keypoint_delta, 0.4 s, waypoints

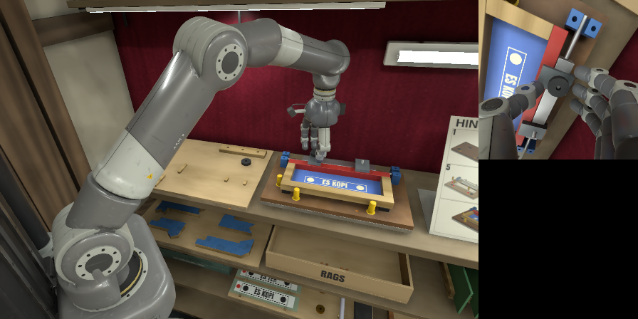R 225 479 780, 0 100 3, -1 -3 100, 45, tips 0 -35 176, 30 32 178, 0 33 178, -30 32 178. Camera 582, -3 54 84, 100 5 0

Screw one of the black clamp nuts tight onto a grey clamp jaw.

R502500500545500515447500482t500500499i500500500m500500500r500500500
